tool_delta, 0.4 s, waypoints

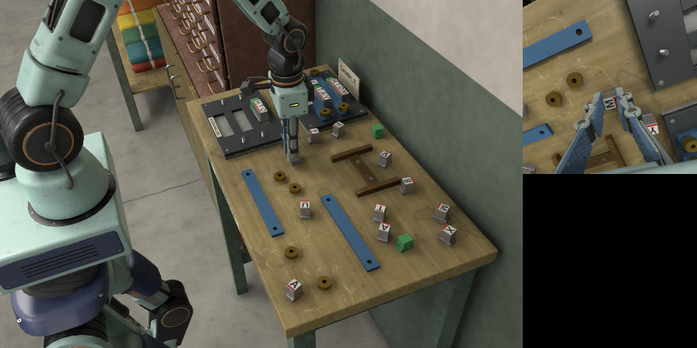R 1 723 857, -1 100 0, -20 0 98, 20. Base. Camera 1622, -6 68 73, 100 9 0

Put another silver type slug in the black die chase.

R500500493500500500495 B500500500
